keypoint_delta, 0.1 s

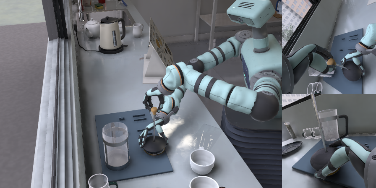R 37 848 987, 9 55 -83, -98 -8 -16, 81, tips 14 -13 101, 18 88 105, 4 91 104. L 39 673 989, 1 100 -1, 87 -1 -50, 19, tips 12 -23 104, 20 -54 105, 5 -55 105. Base. Camera 889, -1 52 85, 100 2 0

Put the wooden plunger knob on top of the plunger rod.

R500501500495500499505502500t499502501i498496501m500496500 L499501498481500502522500504t501491498i499506498m500505498 B500500500
